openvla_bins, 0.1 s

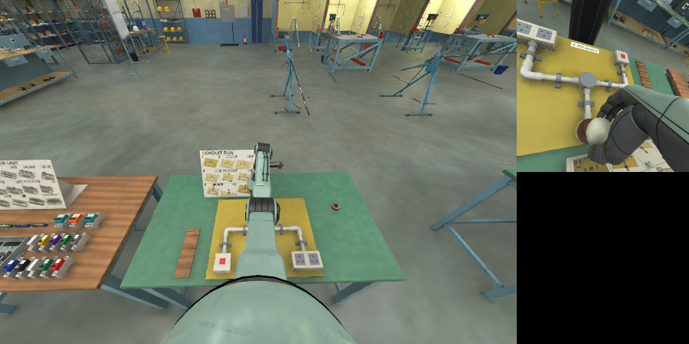R 17 111 968, 19 47 86, -52 79 -31, 53, tips 19 14 149, 31 85 150, 9 87 150, -13 48 80. Base. Head 0 45. Camera 891, 0 -71 -71

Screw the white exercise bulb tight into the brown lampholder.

128 128 128 128 150 150 80 128 132 128 128 128 128 128 125 127 128 128 126 128 128 128 128 128
